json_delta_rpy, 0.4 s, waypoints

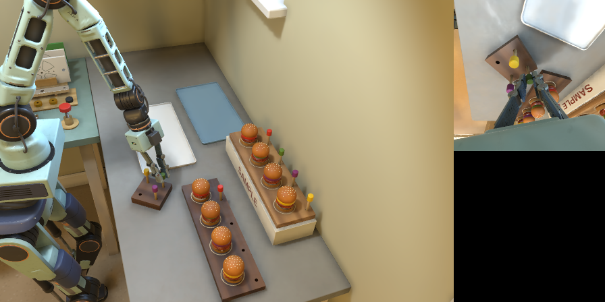R 405 -4 82, 26 -23 -94, 69 73 1, 17. Base. Camera 426 -918 1044, 15 71 -69, 99 -16 4

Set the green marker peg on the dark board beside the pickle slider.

{"arm": {"position": {"x": 0.0, "y": 0.0, "z": 8.0}, "grip": 0.07}, "base": {"forward": 0.0, "left": -0.1, "turn_left": 0.0}}
